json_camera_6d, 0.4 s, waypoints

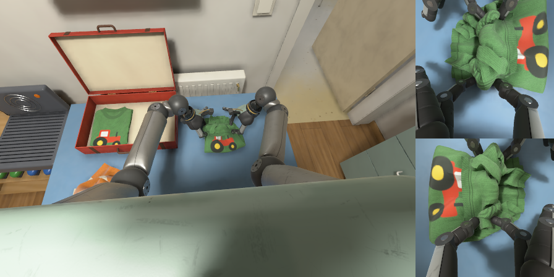R 120 -54 885, -42 44 79, -23 -90 38, 20, tips 0 -19 144, 23 101 131, 0 19 146, -23 98 133. L -15 -47 883, 40 33 85, 9 92 -39, 32, tips 0 26 145, 23 -102 130, 0 -24 147, -23 -103 129. Base. Head -5 64. Camera 804, 0 -44 -90
{"right": {"position": [0.120, -0.054, 0.885], "rotation": [-0.878, 0.019, -0.479, -0.228, -0.896, 0.382], "gripper": 0.020, "thumb": [0.000, -0.019, 0.144], "index": [0.023, 0.101, 0.131], "middle": [0.000, 0.019, 0.146], "ring": [-0.023, 0.098, 0.133]}, "left": {"position": [-0.015, -0.047, 0.883], "rotation": [0.911, -0.232, -0.341, 0.086, 0.916, -0.392], "gripper": 0.032, "thumb": [0.000, 0.026, 0.145], "index": [0.023, -0.102, 0.130], "middle": [0.000, -0.024, 0.147], "ring": [-0.023, -0.103, 0.129]}, "base": [0.000, 0.000, 0.000], "head": [-0.083, 1.115]}

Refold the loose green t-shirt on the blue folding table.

{"right": {"position": [0.120, -0.053, 0.885], "rotation": [-0.877, 0.021, -0.480, -0.228, -0.897, 0.378], "gripper": 0.020, "thumb": [0.000, -0.019, 0.144], "index": [0.023, 0.101, 0.131], "middle": [0.000, 0.017, 0.146], "ring": [-0.023, 0.100, 0.131]}, "left": {"position": [-0.015, -0.047, 0.882], "rotation": [0.911, -0.232, -0.341, 0.086, 0.916, -0.393], "gripper": 0.032, "thumb": [0.000, 0.026, 0.145], "index": [0.023, -0.103, 0.129], "middle": [0.000, -0.025, 0.147], "ring": [-0.023, -0.101, 0.130]}, "base": [0.000, 0.000, 0.000], "head": [-0.083, 1.115]}
